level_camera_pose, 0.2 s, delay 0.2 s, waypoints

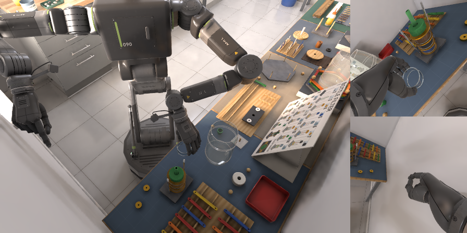R -433 581 389, 5 98 -17, 30 -18 -94, 0, tips 32 78 95, 29 110 122, 6 40 64, -10 37 59, -22 37 54. L 28 818 465, 1 100 0, -53 0 85, 58, tips 15 -12 124, 21 -86 126, 4 -84 125, -13 -79 122, -28 -81 109. Base. Camera 893, -1 79 61, 100 2 0
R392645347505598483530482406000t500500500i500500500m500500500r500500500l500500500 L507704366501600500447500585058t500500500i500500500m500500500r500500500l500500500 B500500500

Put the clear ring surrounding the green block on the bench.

R392645347506598483530483406000m500500501l500500501 L507716367501600500448501585043t501489499i500508500m500503500l500499500 B501500500
